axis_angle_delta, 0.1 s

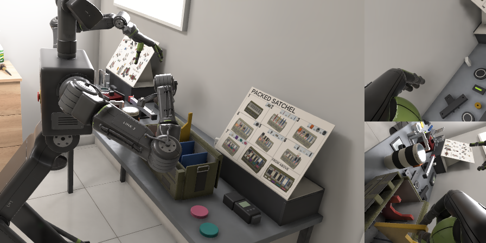R 407 -45 255, 52 9 -85, -14 99 2, 0, tips 15 37 124, 16 55 125, 7 45 62, -10 43 56, -22 42 51. L 420 355 372, 17 -2 -99, -97 17 -17, 96, tips 15 12 123, 21 -106 124, 4 -106 125, -13 -107 122, -28 -104 102. Base. Camera -80 -1362 814, 35 85 -38, 93 -34 12

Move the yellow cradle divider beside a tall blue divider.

right position: 0.1 -0.1 -0.3; rotation: 0.65 -0.14 -0.75 0.3; thumb: 0.4 2.9 -1.4; index: 0.6 -2.8 -1.5; middle: 0.0 0.0 0.0; ring: 0.0 0.0 0.0; little: 0.0 0.0 0.0
left position: 0.0 0.0 0.0; thumb: 0.0 0.0 0.0
